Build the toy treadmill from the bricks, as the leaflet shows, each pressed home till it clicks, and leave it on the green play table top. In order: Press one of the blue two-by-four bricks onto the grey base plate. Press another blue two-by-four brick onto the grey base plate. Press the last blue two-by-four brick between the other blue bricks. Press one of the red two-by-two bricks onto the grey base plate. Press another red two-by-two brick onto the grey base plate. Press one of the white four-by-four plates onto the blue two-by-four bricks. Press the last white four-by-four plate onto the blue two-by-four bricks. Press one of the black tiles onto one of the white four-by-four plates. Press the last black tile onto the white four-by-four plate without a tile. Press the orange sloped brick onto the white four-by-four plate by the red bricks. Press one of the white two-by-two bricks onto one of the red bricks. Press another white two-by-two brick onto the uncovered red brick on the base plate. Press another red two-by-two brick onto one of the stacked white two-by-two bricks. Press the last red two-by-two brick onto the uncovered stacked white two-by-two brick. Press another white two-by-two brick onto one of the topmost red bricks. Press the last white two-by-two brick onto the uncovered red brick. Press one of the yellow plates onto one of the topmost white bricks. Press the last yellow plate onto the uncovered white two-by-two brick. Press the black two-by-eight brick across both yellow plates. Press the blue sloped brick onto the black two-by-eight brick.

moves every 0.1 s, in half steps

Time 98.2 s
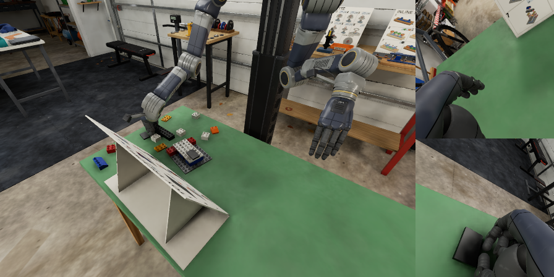C540 R427642430499600500447500585000t518537606i519556608m507543574r490540566l479539560e476578477 L581601363500600500557500582096t515512623i521394624m504394625r487393622l472396602e588584451

R483502489500500500500
R482502488
R482498488
R486498489
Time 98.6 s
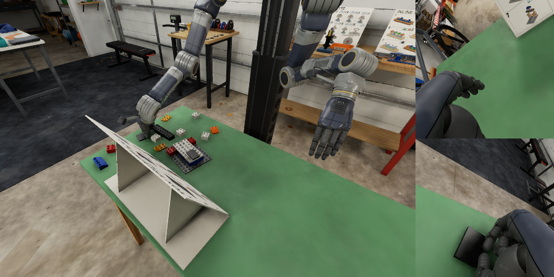C540 R423643427500600500447500585000t518537606i519556608m507543574r490540566l479539560e473576472 L581601363500600500557500582096t515512623i521394624m504394625r487393622l472396602e588584451

R492498494
R498496499
R502488504
R505476507
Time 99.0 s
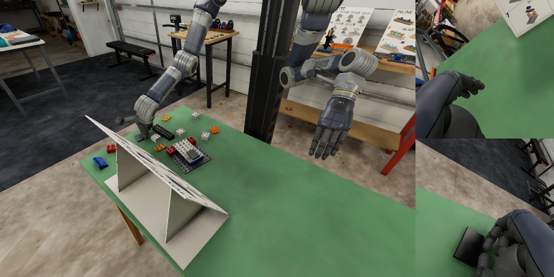C540 R422642426500600500447500585000t518537606i519556608m507543574r490540566l479539560e473575472 L581601363500600500557500582096t515512623i521394624m504394625r487393622l472396602e588584451

R503466503
R498464499
R496476499
R499490502
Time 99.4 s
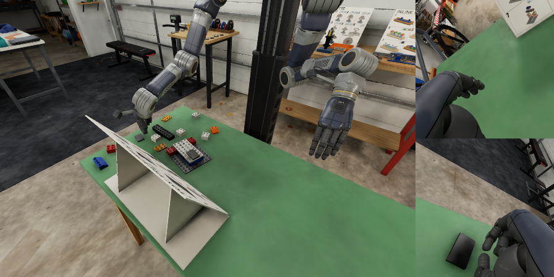C540 R422636426499600500447500585000t518537606i519556608m507543574r490540566l479539560e472575473 L581601363500600500557500582096t515512623i521394624m504394625r487393622l472396602e588584451

hold
hold
R502496501500486500500t500496500i499505500
R500490500500468500500t499488500i498513500
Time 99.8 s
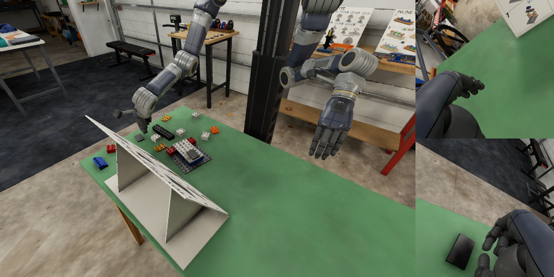C540 R422635426500600500443500582000t518536606i519558608m507543574r490540566l479539560e473576474 L581601363500600500557500582096t515512623i521394624m504394625r487393622l472396602e588584451

R498486499500450500500t498481501i497520500
R497486500500438500500t497485501
R496488499500434500500t499491500e518520556
R493492496500434500500
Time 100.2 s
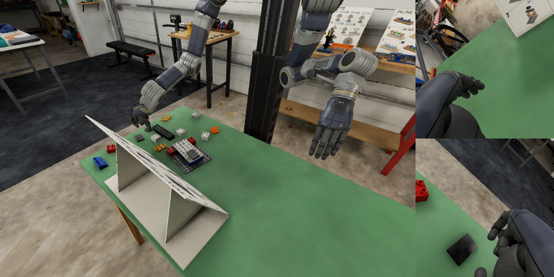C540 R422633426500600500417500556027t515518607i516577608m507543574r490540566l479539560e477580485 L581601363500600500557500582096t515512623i521394624m504394625r487393622l472396602e588584451

R491498495500434500500
R492500494499434502500
R492500494499434502500
R493502496500434500500
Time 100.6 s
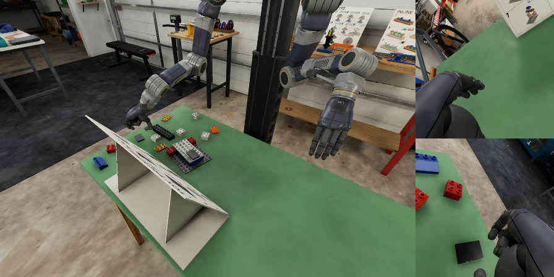C540 R420632425500600500400500510029t516516607i516578608m507543574r490540566l479539560e483584494 L581601363500600500557500582096t515512623i521394624m504394625r487393622l472396602e588584451

R493504496500432500500
R493506496499434502500
R493508496499442502500e506502521
R494508498499452502500e496498517
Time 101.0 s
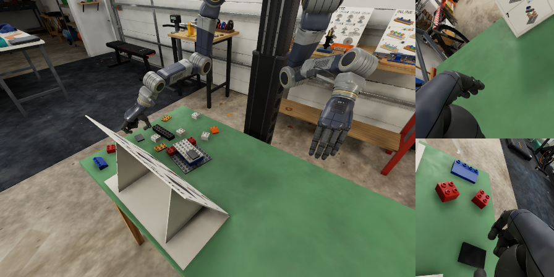C540 R418634423500600500410500457029t516516607i516578608m507543574r490540566l479539560e487585499 L581601363500600500557500582096t515512623i521394624m504394625r487393622l472396602e588584451

R496508502500462500500
R499508502500472500500
R502504501500486500500
hold
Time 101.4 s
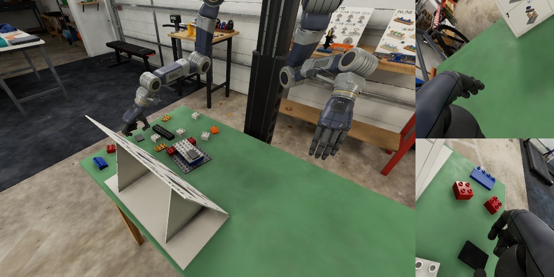C540 R417635423500600500421500439029t516516607i516578608m507543574r490540566l479539560e486584501 L581601363500600500557500582096t515512623i521394624m504394625r487393622l472396602e588583451

R502498501
hold
R500502500t501504500i501497500
R500518500500508500500t501505500i501496500
R500534500500514500500i501495500
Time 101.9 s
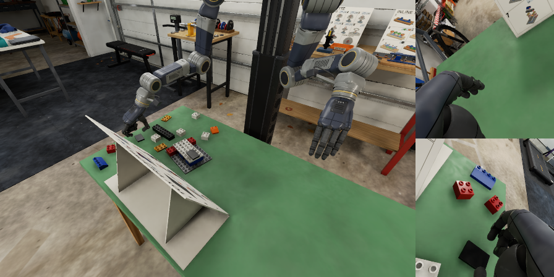C540 R417636423500600500421500439026t516518607i516576608m507543574r490540566l479539560e486584501 L581601363500600500557500582096t515512623i521394624m504394625r487393622l472396602e588583451

R502536501t500503500i500495500
R502528501i500495500
R502514501t500502500i500495500
Ri501495500
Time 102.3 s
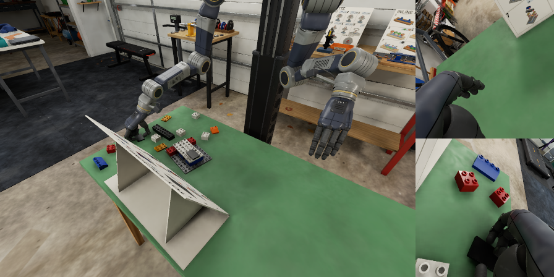C540 R417643423500600500417500444019t516522607i517570608m507543574r490540566l479539560e486584500 L581601363500600500557500582096t515512623i521394624m504394625r487393622l472396602e588583451

Rt501503500i501495500
Rt500500499i500499500
Rt500502499i500498499r500500499l500500499
Rt500505498i501495498m500500497r500500497l501500497
Rt500507498i501493497
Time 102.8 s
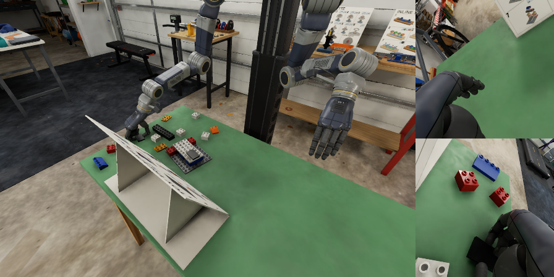C540 R417643423500600500417500444016t517524606i518567608m507543572r490540564l479539558e486584500 L581601363500600500557500582096t515512623i521394624m504394625r487393622l472396602e588583451

Rm500500497r500500497l501501497
R502496501t500508498i501491497m500500497r500500497
R502492501m500500497r500500497l500500498
R500484500m500500497r500500497l500500498
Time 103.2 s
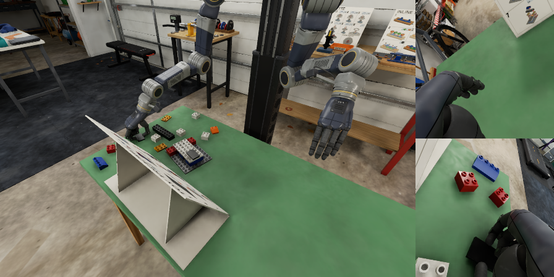C540 R417642423500600500417500444015t517524607i517566608m507543568r490540561l479540555e486584500 L581601363500600500557500582096t515512623i521394624m504394625r487393622l472396602e588583451

R500476500
R500468503t501508496m500500497r500501497l500501498
R502464501
R502476501m500500497l500501498
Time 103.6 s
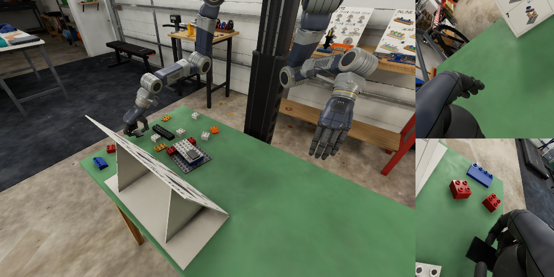C540 R417635423500600500417500444015t517525607i517567608m507543565r490541558l478541553e486585500 L581601363500600500557500582096t515512623i521394624m504394625r487393622l472396602e588583451

Rm500501498r500501499l500501498
R502498501
hold
Rm500501499r499501499
hold
R512492495
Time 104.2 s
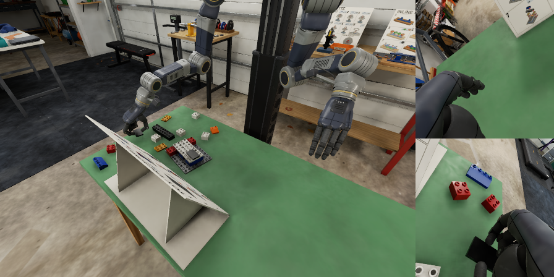C540 R417635423500600500417500444016t518525607i517567608m507545563r490542556l478542551e486585500 L581601363500600500557500582096t515512623i521394624m504394625r487393622l472396602e588583451

R534478484
R567472469497498500500
R594472455496496499500
R611478446494494498500
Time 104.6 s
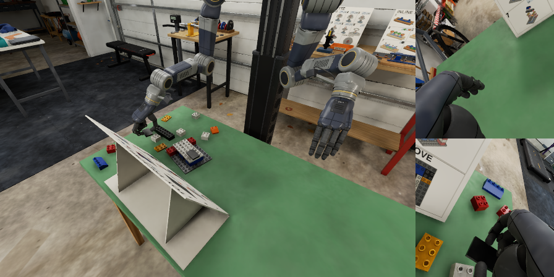C540 R433630415500600498419499442016t518525607i517567608m507545562r490542556l478542551e492586500 L581601363500600500557500582096t515512623i521394624m504394625r487393622l472396602e588583451

R615482445494494498500
R618490444494494498500
R615494445494494498500
R607498448495494496500t499507497i502491496r500501499e480498489
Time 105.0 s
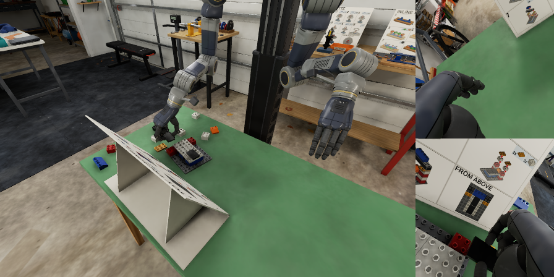C540 R458628402502600493421498438016t518525607i517567608m507545562r490542556l478542551e496586499 L581601363500600500557500582096t515512623i521394624m504394625r487393622l472396602e588583451

R594506455497494497500e470498486
R569514466
R547522477498498499500
R527520489
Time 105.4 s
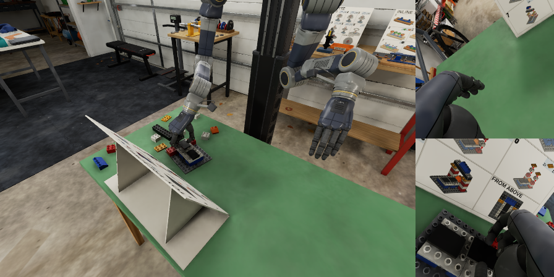C540 R472631395503600493423498437016t517525607i518567608m507545562r490543556l478542551e491586495 L581601363500600500557500582096t515512623i521394624m504394625r487393622l472396602e588584450

hold
R502500501
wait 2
R500504503500504497500
R500508503499510494500
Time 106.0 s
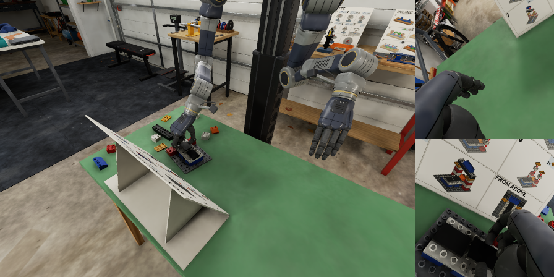C540 R473632395504600492422498438016t517525607i518567608m507545562r490543556l478542551e491586495 L581601363500600500557500582096t515512623i521394624m504394625r487393622l472396602e588584450

R500508503499508494500
R502508501
R503504500
R504502498
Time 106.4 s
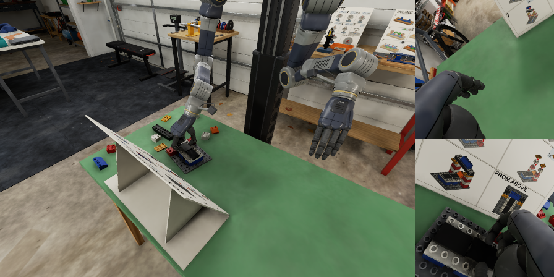C540 R473634395506599492420500440016t517525607i518567608m507545562r490543556l478542551e491586495 L581601363500600500557500582096t515512623i521394624m504394625r487393622l472396602e588584450

hold
hold
hold
R505502504
R505502504500502500500
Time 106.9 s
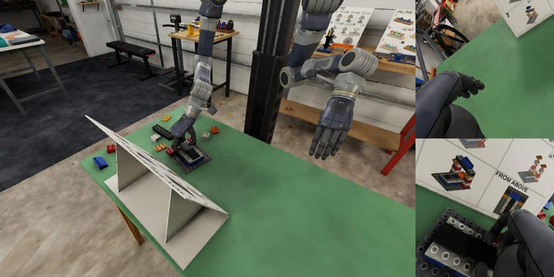C540 R473634395506599492420500440016t517525607i518567608m507545562r490543556l478542551e490586494 L581601363500600500557500582096t515512623i521394624m504394625r487393622l472396602e588584450

R505504504
R503504503
hold
R503504503
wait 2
Rt500503499i500495498
Rt500500501i500499500
Rt500498500i500501500
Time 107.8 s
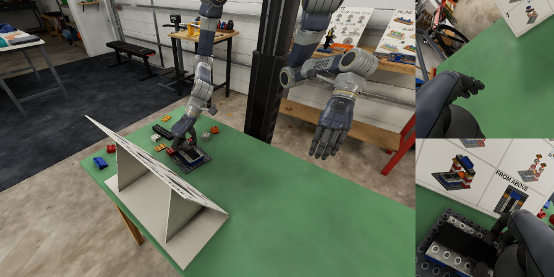C540 R474634395506599492419500441016t516525607i517567608m507545562r490543556l478542551e490586494 L581601363500600500557500582096t515512623i521394624m504394625r487393622l472396602e588584450

Rt500496500i500503500
Ri500503500
hold
R502500504t500498501i500502501
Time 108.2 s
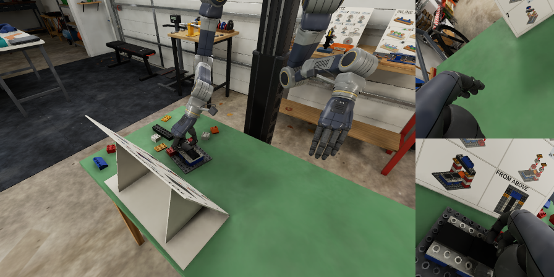C540 R474634395506599492419500441020t516522606i518570608m507545562r490543556l478542551e490586494 L581601363500600500557500582096t515512623i521394624m504394625r487393622l472396602e588584450

R502492504i500502501
R500484503t500498501
R499478502t500501500i500501500m500499502r500499501l500499501
R500480500i499500499m500499505r500499502
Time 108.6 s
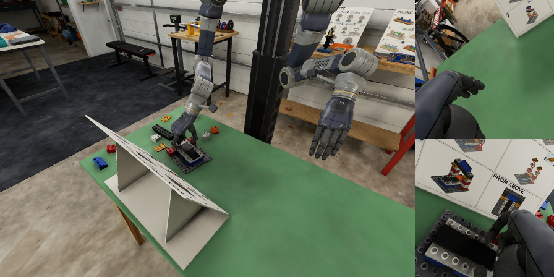C540 R474631395506599492419500441022t516521607i518572609m507545564r490542556l478541551e491586494 L581601363500600500557500582096t515512623i521394624m504394625r487393622l472396602e588584450

R502490501t500502499m500500506r500498506l501498505
Rm500500506r500499504l501499504
Rm500500506l501498504
Rm500499505r500498503l501499503
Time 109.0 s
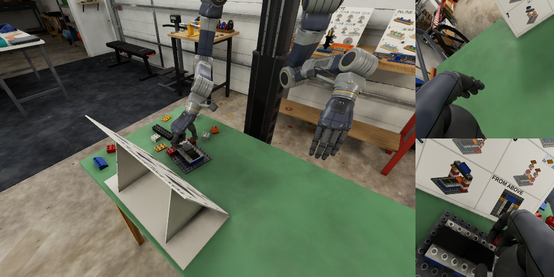C540 R474630395506599492419500441020t516523606i517571608m507544571r490541561l479539556e490586494 L581601363500600500557500582096t515512623i521394624m504394625r487393622l472396602e588584450

R499500502505498504500t501508500i501492500r500499505l500500504
R500504500512496510500i501497499
R500504500514496511500t501507498i501493497m500500499r500501501l500501500
R500502500508498506500t500502500i500495500m500500501r500500501l501500501
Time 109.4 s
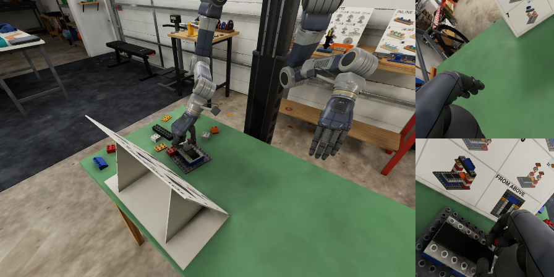C540 R473631395500600500421500439008t517531605i518564606m507543573r490540565l478539559e487585491 L581601363500600500557500582096t515512623i521394624m504394625r487393622l472396602e588584450

R500502500t500504500i500497501r500500501
R500506503t500500501i500497502l500500501
R500508503t500501500
R500510503t500501500i500499500
